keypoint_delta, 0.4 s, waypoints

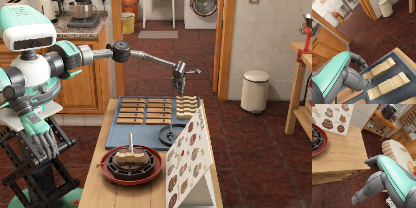R -399 761 1134, 0 100 0, 80 0 -60, 96, tips 15 -12 123, 21 106 124, 4 106 125, -13 107 122, -28 104 102. L 140 968 1998, 0 100 -1, -4 -1 -100, 30, tips 15 -24 124, 23 -69 125, 6 -69 125, -10 -40 66, -22 -39 59. Base. Camera 1030, 0 46 89, 100 0 0

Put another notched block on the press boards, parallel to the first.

R500500500t500500500i500500500m500500500r500500500l500500500 L495528498503500495503500504t500500500m500500500r500500500l500500500 B500500500
